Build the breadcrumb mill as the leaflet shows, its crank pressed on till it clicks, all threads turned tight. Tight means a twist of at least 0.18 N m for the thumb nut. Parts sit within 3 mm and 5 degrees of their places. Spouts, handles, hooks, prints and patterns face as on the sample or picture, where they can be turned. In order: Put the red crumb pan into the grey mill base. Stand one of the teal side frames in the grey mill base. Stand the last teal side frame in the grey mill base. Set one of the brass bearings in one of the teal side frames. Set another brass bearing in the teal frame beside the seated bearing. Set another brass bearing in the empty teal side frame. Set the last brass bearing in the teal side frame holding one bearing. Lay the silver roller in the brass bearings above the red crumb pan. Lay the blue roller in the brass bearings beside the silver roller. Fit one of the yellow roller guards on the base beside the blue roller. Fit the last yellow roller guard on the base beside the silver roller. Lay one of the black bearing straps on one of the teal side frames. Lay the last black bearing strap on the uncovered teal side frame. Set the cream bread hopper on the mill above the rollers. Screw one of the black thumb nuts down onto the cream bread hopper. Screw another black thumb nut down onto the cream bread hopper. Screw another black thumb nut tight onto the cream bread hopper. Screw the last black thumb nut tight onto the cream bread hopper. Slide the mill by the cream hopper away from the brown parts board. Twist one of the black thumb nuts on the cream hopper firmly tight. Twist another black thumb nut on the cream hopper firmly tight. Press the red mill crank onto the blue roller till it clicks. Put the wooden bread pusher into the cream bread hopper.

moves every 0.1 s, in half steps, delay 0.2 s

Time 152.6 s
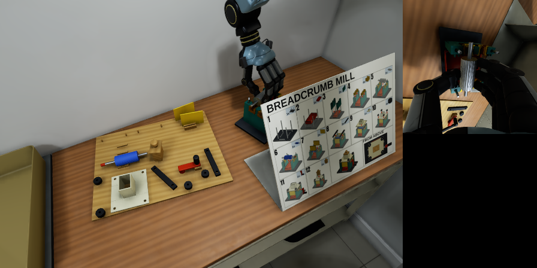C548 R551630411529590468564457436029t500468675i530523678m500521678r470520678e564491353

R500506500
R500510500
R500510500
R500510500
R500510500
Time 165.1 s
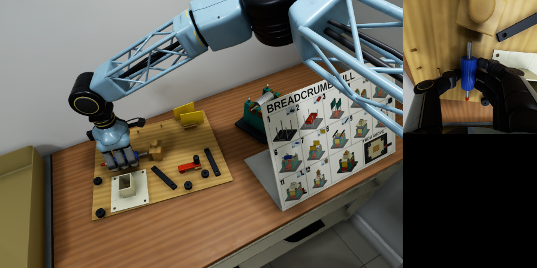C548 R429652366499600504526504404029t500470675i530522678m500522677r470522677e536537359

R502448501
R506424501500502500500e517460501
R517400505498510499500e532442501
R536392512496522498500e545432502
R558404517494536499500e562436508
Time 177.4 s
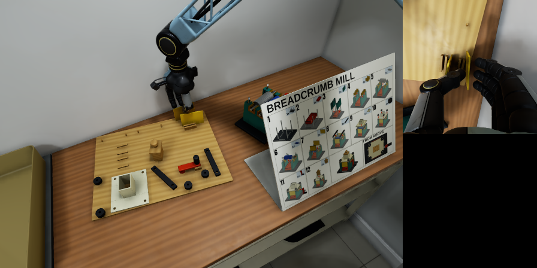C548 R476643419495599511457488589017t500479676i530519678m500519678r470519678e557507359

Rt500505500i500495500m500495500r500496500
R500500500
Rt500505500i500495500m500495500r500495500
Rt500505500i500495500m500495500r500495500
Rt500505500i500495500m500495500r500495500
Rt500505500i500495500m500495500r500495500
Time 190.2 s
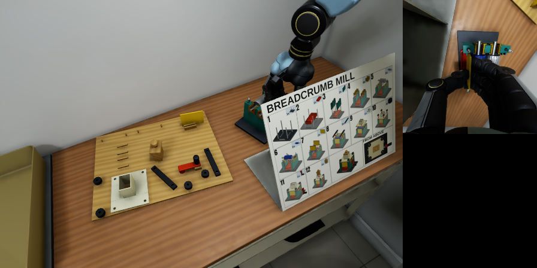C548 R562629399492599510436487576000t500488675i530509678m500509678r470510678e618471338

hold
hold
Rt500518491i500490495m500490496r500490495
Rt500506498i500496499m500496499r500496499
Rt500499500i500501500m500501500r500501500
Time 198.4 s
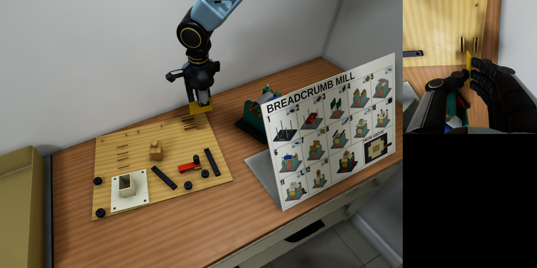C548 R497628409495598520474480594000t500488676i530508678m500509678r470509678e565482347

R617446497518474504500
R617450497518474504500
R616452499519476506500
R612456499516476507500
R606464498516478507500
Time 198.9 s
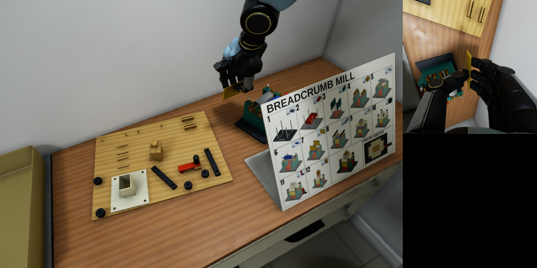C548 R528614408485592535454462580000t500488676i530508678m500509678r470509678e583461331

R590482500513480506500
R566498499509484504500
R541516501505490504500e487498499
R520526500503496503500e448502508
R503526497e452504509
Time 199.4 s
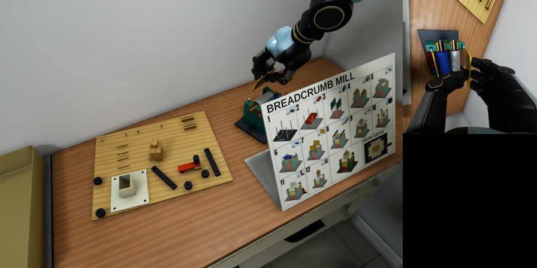C548 R552609408472586543444449565000t500488676i530508678m500509678r470509678e598453320

R502516501e471504507
R504506502501502498500e486502502
Re494500499
hold
hold
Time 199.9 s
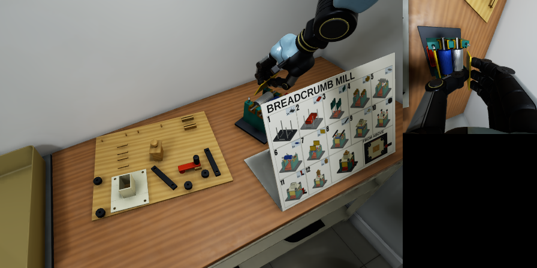C548 R552613408472586543444449565000t500488676i530508678m500509678r470509678e591454322

hold
hold
hold
R497508501502498501500
R497514503
R493520506
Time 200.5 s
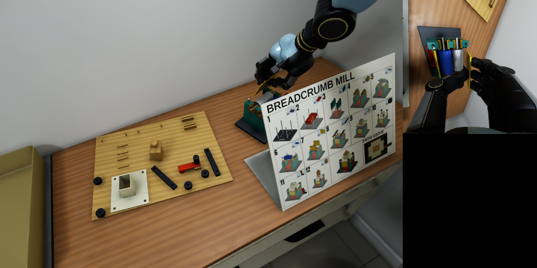C548 R553613408471585544443448564000t500488676i530508678m500509678r470509678e590454322

R494522508
R495520507
R496512505
hold
hold
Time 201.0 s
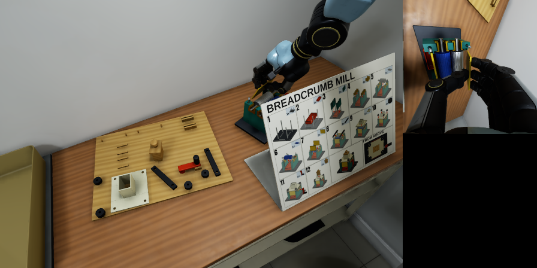C548 R551618410471585544443448564000t500488676i530508678m500509678r470509678e586457326

hold
hold
R498500499502500501500
R497504501
R497506501503500499500
R499506502
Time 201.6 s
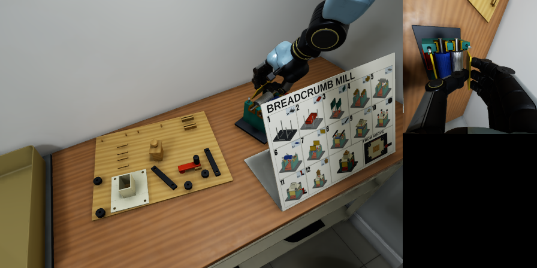C548 R551618410471585544444447563000t500488676i530508678m500509678r470509678e584457326

R499504502500500500500
R499502502
R499502502
R497504501
R497504501
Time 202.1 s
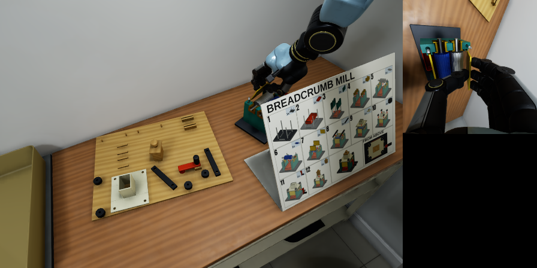C548 R551620410471585545443447563000t500488676i530508678m500509678r470509678e582458327

R499504502
R500500500
hold
hold
hold
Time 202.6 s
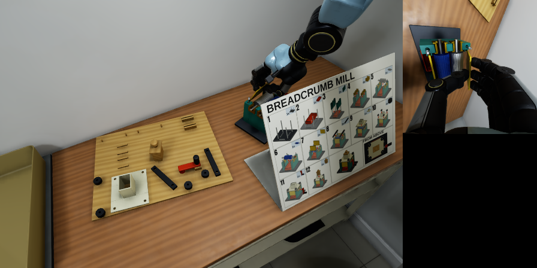C548 R550620411471585545443447563000t500488676i530508678m500509678r470509678e581459328

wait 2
R503500499
R504500495
R504500495
R503500497
hold
R501502498
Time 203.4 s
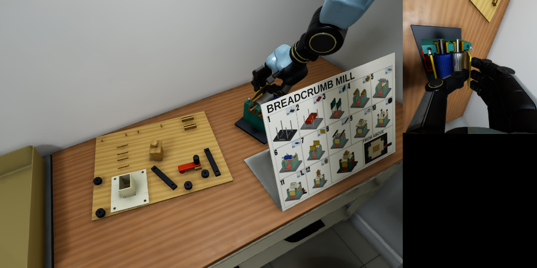C548 R551620410471585545443447563000t500488676i530508678m500509678r470509678e581459327

hold
hold
hold
R502500501
R504502502498500499500
R502504501
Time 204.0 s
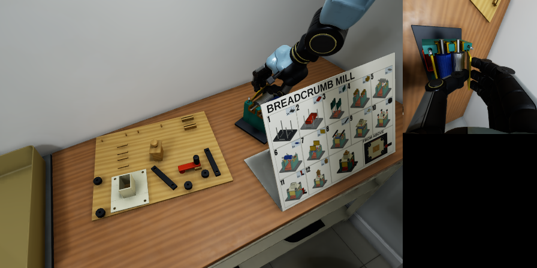C548 R551621410471585545443447563000t500488676i530508678m500509678r470509678e581459327

R499504502
R497504501
hold
R500500500
hold
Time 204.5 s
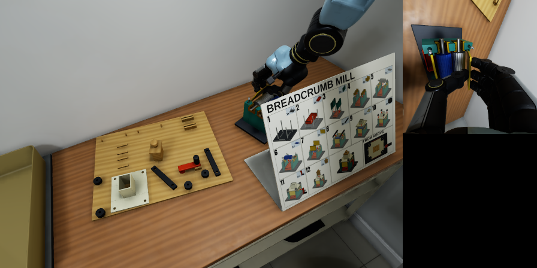C548 R551621410471585544443448564000t500488676i530508678m500509678r470509678e581459328

hold
hold
R500500500
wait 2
R500498500501498498500
R499496497501496498500
R499496497501494498500
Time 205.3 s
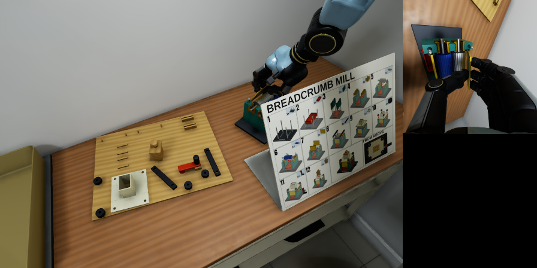C548 R551621410471585544443448563000t500488676i530508678m500509678r470509678e582459328

R498498499501494498500
R498500499500494500500
R498500499497496501500
R501500503497496503500
R503502503496498505500
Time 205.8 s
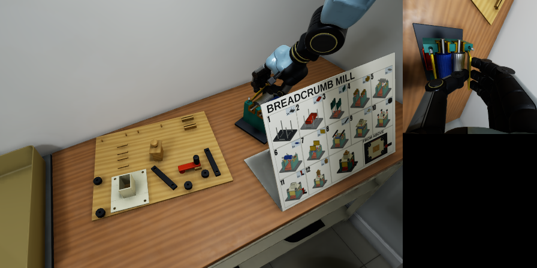C548 R550621410470585543439448560000t500488676i530509678m500509678r470509678e585459328

R503502503496498505500
R504502502496500505500
R504502500497504503500
R503502499497508503500
R502502496497508503500
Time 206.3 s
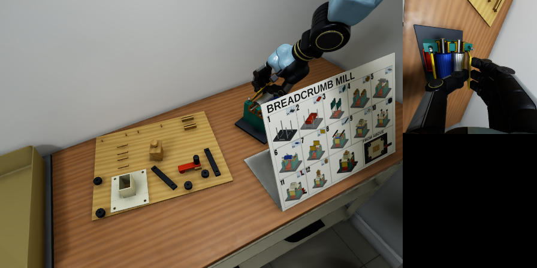C548 R551621410466585540441448562000t500488676i530509678m500509678r470509678e594461330

R503502497498508504500
R503500497498506504500
hold
hold
hold
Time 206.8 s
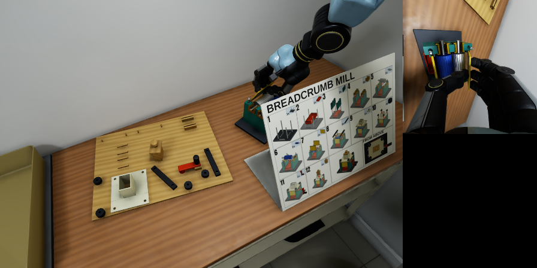C548 R552621410467585540447448566000t500488676i530508678m500509678r470509678e594461330

R496502498496500498500
R496502498495498498500e530506507
R498500504495498496500e537508505
R498502505495500496500e557516510
R498504504495502496500e582526517
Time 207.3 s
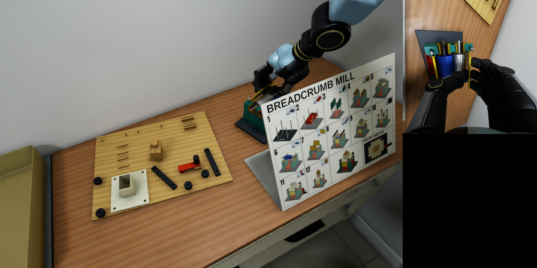C548 R551622410468587538445450567000t500488676i530508678m500509678r470509678e599462331

R501500503496500498500e596530516
R498496505493498495500e600540516
R493494510487498490500
R491494511482496486500
R490496513481496483500
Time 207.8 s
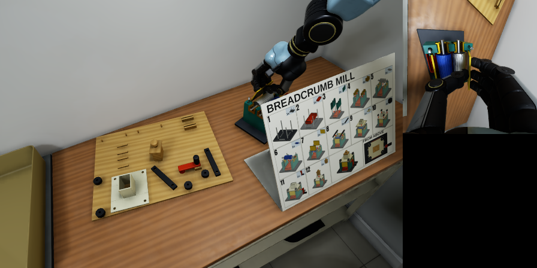C548 R550621411472590534443456569000t500488676i530508678m500509678r470509678e617468334

R484500512479496482500
R484502512481498483500
R490506513482500486500
R491508509486500487500
R492508508490500489500
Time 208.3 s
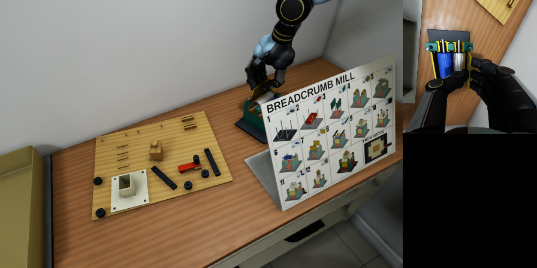C548 R548621414486598516436478574000t500488676i530508678m500509678r470509678e626481343

hold
hold
hold
hold
R500506500
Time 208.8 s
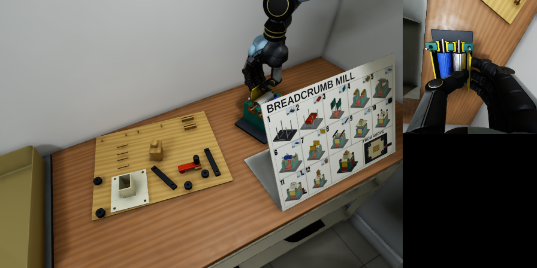C548 R547622416492599510435487575000t500488676i530508678m500509678r470509678e622485347

R500514500
R500522500
R499524502
R500520500
R500512500e506512507
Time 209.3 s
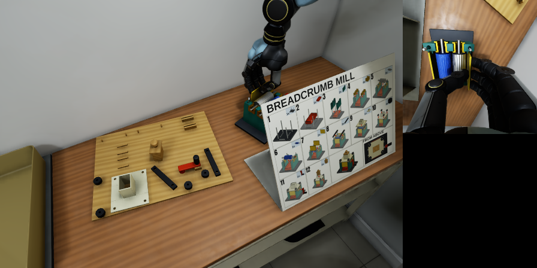C548 R547626416492599510435487575000t500488676i530508678m500509678r470509678e621487349

R500506500e507508503
Re504502502
hold
hold
Rt500520490i500490495m500489495r500490495
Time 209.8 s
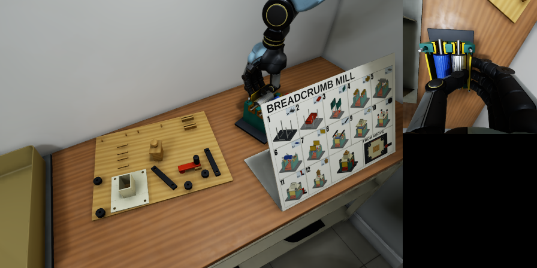C548 R547628416492599510435487575000t500488676i530508678m500509678r470509678e622488350

Rt500507497i500496499m500496499r500496499
Rt500499500i500501500m500501500r500501500
hold
Rr500501500
Rt500500499i500501500m500501500
Rt500498500i500503500m500503500r500503500
Rt500493499i500509499m500508499r500508499
Rt500492499
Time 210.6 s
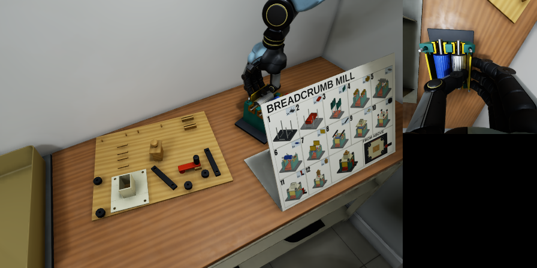C548 R547628416492599510435487575003t500485676i530511679m500511678r470511679e622488350

Rt500494500i500505500m500505500r500505500
Rt500495500
Rt500497501
Rt500497501
hold
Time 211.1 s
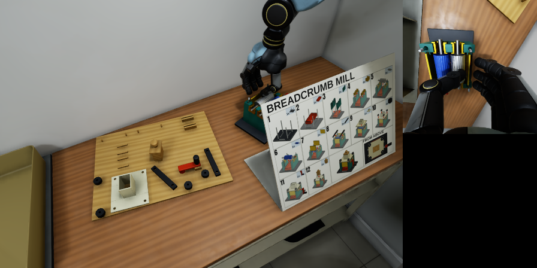C548 R547628416492599510435487575016t500479675i530518678m500518678r470518678e622488350

Rt500497502
hold
R500498500
R500490500
R499480497500498500500
R491470491500494500500t500501500
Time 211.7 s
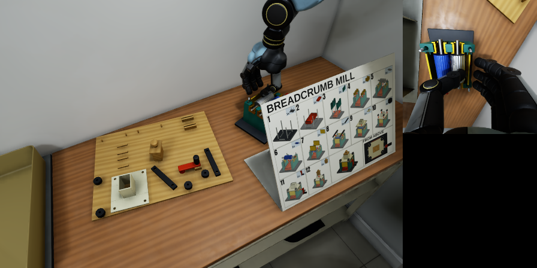C548 R547628416492599510435487575016t500479676i530518678m500518678r470518678e622488350

R478466481500488500500t500502500
R454478465498476499500t500503499
R432492446496462498500e482504507
R412506433497452497500e470514518
R402516424497446497500e456520524
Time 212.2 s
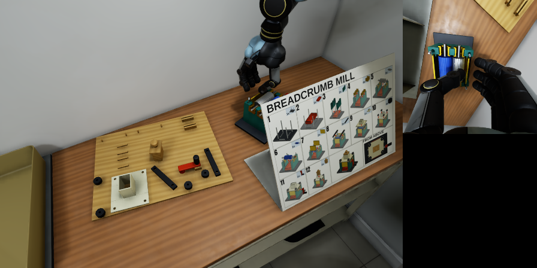C548 R540621410491599508425488565016t500479676i530518678m500518678r470518678e620485348

R397522417498444495500e446524529
R394522418498444495500e439528530
R397522417498444495500e433528527
R397522417499442497500e429532528
R397522417499442497500e423532525
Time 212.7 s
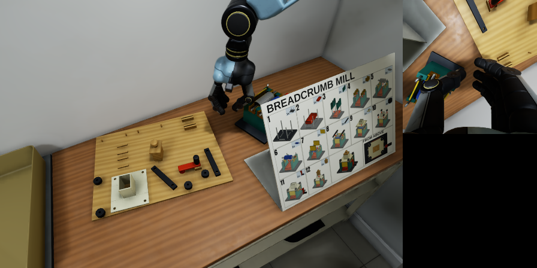C548 R516625391492600502404492525015t500480676i530518678m500518678r470518678e609489354

R396522419500444496500e413534523
R396522419500444496500e409536519
R397522417502444496500e405538513
R398524418502444496500e402540509
R401528421502446496500e400540504
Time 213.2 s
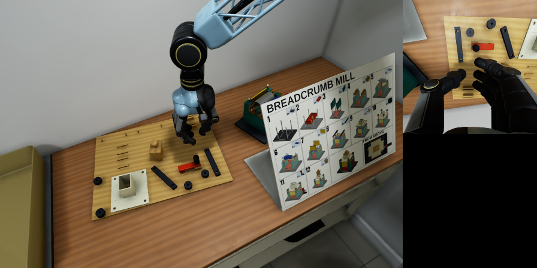C548 R488631369496600499404496472015t500480676i530518678m500518678r470518678e586498360

R416532432502454496500e410542502
R436536446503464499500e428538499
R460538467502478501500e452532501
R479536482502488501500
R492528494
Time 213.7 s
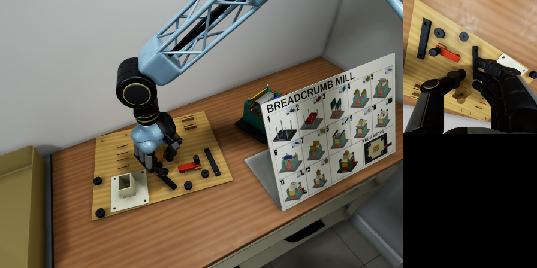C548 R464639350501600500426500432015t500480676i530518678m500518678r470518678e561509361

R496516498
hold
R502502501
hold
hold
